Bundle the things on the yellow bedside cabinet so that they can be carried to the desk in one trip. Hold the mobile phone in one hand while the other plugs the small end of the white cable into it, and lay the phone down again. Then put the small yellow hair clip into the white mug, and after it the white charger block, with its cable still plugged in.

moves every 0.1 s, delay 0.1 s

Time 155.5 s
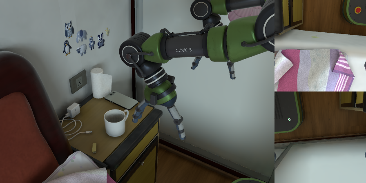C535 R569643486501600500415501553126t500425646i512574647m488574647e630555471 L514644410500600500585500447126t500575645i512426647m488426647e570554382

R501499500 L501499500
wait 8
R500500500t500501500i500499500m500499500 Lt500499500i500501500m500501500
R497500501502498502500t500509500i500491500m500491500 L499500501501497502500t500491500i500509500m500509500
R492499502504495505500t500512500i500488500m500488500 L496500504502493504500t500488500i500512500m500512500
R483498505508489508500t500511500i500489500m500489500 L491500508503485507500t500489500i500511500m500511500
R473496509511484511500t500510499i500490499m500490499 L486500511504478508500t500489500i500511500m500511500
R462494513515477512500t500511500i500489500m500489500 L481499516505471509500t500489500i500511500m500511500
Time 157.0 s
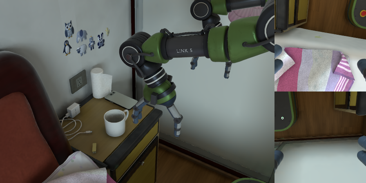C535 R565643488495600506412493546107t500437646i512561647m488561647e630555471 L512644411495600502590505456107t500563646i512438647m488438647e570554382

R453492516518472512500t500511500i500490500m500490500 L477498520505465507500t500489500i500511500m500511500
R447490518520468511500t500507501i500495501m500495501 L475495522505461505500t500489500i500511500m500511500
R444488520520466510500t500502500i500498500m500498500 L473494523504458502500t500489498i500511497m500511497
R444486521520465509500t500504500i500497500m500497500 L473492523504458501500t500489494i500511493m500511493
R445484521521464509500t500513500i500490500m500490500 L473491524504457500500t500488488i500512487m500512487
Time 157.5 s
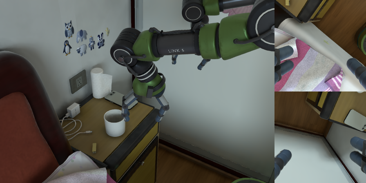C535 R543640496472593523404471501085t500448646i512551647m488551647e624553469 L501643420486599502599514509073t500546645i512456645m488456645e566553383

R446483520521464509500t500502500i500499500m500499500 L475490523504457500500t500488485i500512486m500512486
R447482520521464509500t500497499 L475489523504457501500t500489489i500511490m500511490
R447482521521465509500 L476488522504458501500t500489494i500511495m500511495
R448483521520466509500 L476488522505458501500t500490498i500510499m500510499
R453484519518468508500 L475488522505458501500t500495500i500505500m500505500
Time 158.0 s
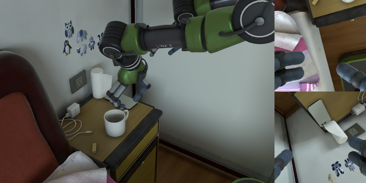C535 R519633505447580528423469444082t500450645i512549647m488549647e616551469 L490639430485599497574513566037t500528630i512474631m488474631e559550386

R459486516516472506500 L475488522505458500500t500498500i500501500m500501500
R470489512512479505500 L475488522506458499500t500497499i500502499m500502499
R480492509509486504500 L475488522506459499500t500498500i500502500m500502500
R490496505 L477489520506462499500t500497499i500502500m500502500
L481490517505467499500t500495498i500504499m500504499
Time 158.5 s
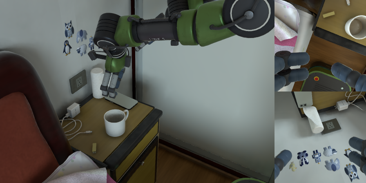C535 R504628511433571522449478417083t500449645i512549647m488549647e611548471 L479634439489599496522506597027t500523629i512479630m488479630e555548388

R500498501501499501500 L486492513504475500500t500500501i500500501m500500501
L491495509503483500500t500501501
R502499500 L495497505502490501500i500499501m500499501
hold
hold
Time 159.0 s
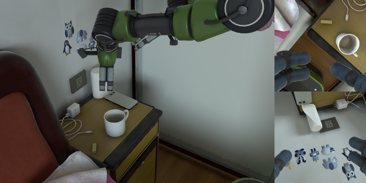C535 R503627511432570522451478416083t500449645i512549647m488549647e610548471 L473632444490600498491501600025t500522629i512479631m488479631e553547391

hold
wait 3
R502498501 L503498499
hold
hold
hold
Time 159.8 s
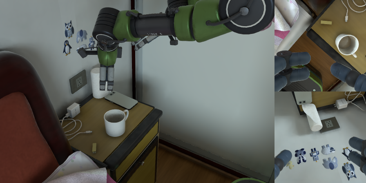C535 R503627511432570522451478416083t500449645i512549647m488549647e611548471 L473632444490599498491501600025t500522629i512479631m488479631e554547390

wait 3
L501498500
R501498500e500504500 Le498503501
Re501507500
hold
Re503511500 Le500509500
Re503513500 Le500511500
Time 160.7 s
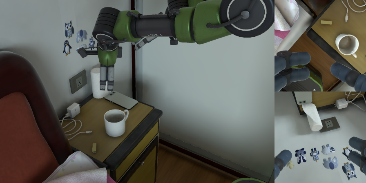C535 R503627511432570522450478416083t500449645i512549647m488549647e611550471 L473631444490599498491501600025t500522629i512479631m488479631e555549390

Re505516500 Le501515500
Re504517500 Le501515500
Re504517500 Le501516500
Re504519500 Le501518500
Re504521499 Le501519500
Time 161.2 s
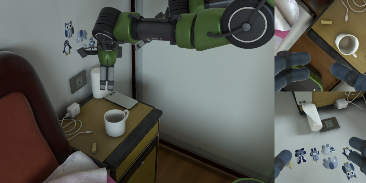C535 R503627511432570522450478416083t500449645i512549647m488549647e614557471 L473631444490599498491501600025t500522629i512479631m488479631e556555389

Re504522499 Le501521500
Re504523500 Le501522500
Re504524500 Le500523500
R501498500e503525500 Le500524500
Re503526500 Le499525501
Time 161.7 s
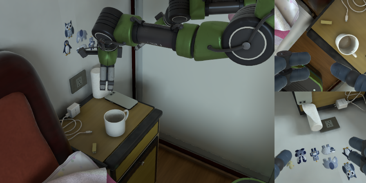C535 R503627511432570522450478416083t500449645i512549647m488549647e616566470 L474631444490599498491501600025t500522629i512479631m488479631e558565388

Re502527500 L501498500e499525501
Re501527500 Le498525501
Re500526500 Le498525501
Re500526500 Le497524502
Re499525500 Le496524502
